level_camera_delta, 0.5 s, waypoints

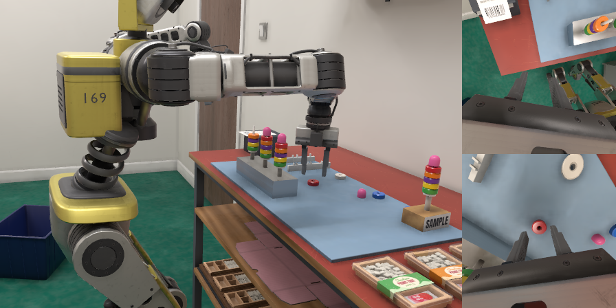R 241 336 1166, 0 100 -1, 97 0 -24, 44. L -63 181 1378, 18 98 -1, -6 0 -100, 44. Base. Camera 386, 1 25 97, 100 -4 0

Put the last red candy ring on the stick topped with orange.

R500526500500500500500 L501500500500501499500 B500500500
